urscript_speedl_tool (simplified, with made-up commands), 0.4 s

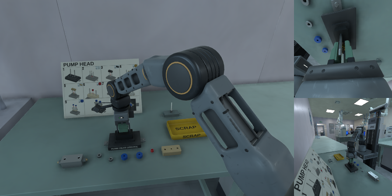R -110 462 565, 0 100 1, -10 -1 99, 14. Base. Camera 544, -1 49 87, 100 2 0

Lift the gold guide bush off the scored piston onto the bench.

speedl(in_tool([0.002, 0.005, -0.119, 0.00, 0.00, 0.00]), a=5)
rq_move(255)
set_base([0.000, 0.000, 0.000])
